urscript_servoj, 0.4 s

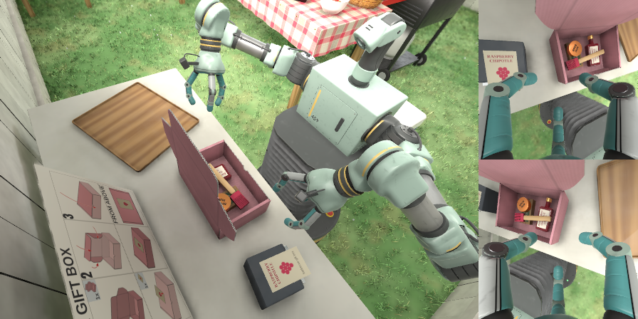R joints 105 54 -65 109 -111 115 -45, 468 -216 994, 30 36 -88, -29 -84 -45, 75, tips 0 -46 147, 39 23 147, -39 23 147. L joints 103 49 -63 107 -113 115 -46, 480 182 995, 28 -38 -88, 24 -86 45, 76, tips 0 46 146, 40 -23 146, -40 -23 146. Torso joints 150. Base. Camera 781 298 1534, -41 -43 -81, -81 58 10
servoj([1.8380, 0.9451, -1.1362, 1.9036, -1.9349, 1.9997, -0.7829]) # right
rq_move(121) # right
set_thumb([0.000, -0.046, 0.147]) # right
set_index([0.039, 0.023, 0.147]) # right
set_middle([-0.039, 0.023, 0.147]) # right
servoj([1.8060, 0.8469, -1.1029, 1.8603, -1.9666, 2.0114, -0.7984]) # left
rq_move(119) # left
set_thumb([0.000, 0.046, 0.146]) # left
set_index([0.040, -0.023, 0.146]) # left
set_middle([-0.040, -0.023, 0.146]) # left
set_torso([0.150])
set_base([0.000, 0.000, 0.0000])

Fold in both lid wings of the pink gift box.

servoj([1.7948, 0.8367, -1.2244, 1.6412, -1.9796, 1.9404, -0.9558]) # right
rq_move(120) # right
set_index([0.040, 0.023, 0.147]) # right
servoj([1.7759, 0.7211, -1.2071, 1.5516, -1.9971, 1.9480, -1.0287]) # left
set_base([0.000, 0.000, -0.0006])
